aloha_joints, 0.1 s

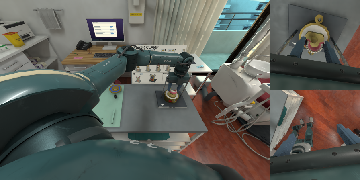R joints -14 134 41 94 -45 103 -148, 373 -303 476, 0 0 -100, 0 -100 0, 110. L joints 83 22 -94 57 -91 81 76, 595 172 97, 0 0 -100, 65 -76 0, 50. Torso joints 492. Base. Head 42 45. Camera 90 54 543, 52 47 -71, 67 -74 0
[1.455, 0.387, -1.641, 0.998, -1.596, 1.418, 1.323, 0.45, -0.246, 2.340, 0.721, 1.643, -0.780, 1.799, -2.589, 1.00, 0.492, 0.000, 0.000, 0.000, 0.735, 0.785]

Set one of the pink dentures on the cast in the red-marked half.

[1.446, 0.384, -1.643, 0.991, -1.599, 1.410, 1.320, 0.43, -0.247, 2.340, 0.721, 1.643, -0.780, 1.800, -2.589, 1.00, 0.492, 0.000, 0.000, 0.000, 0.734, 0.785]
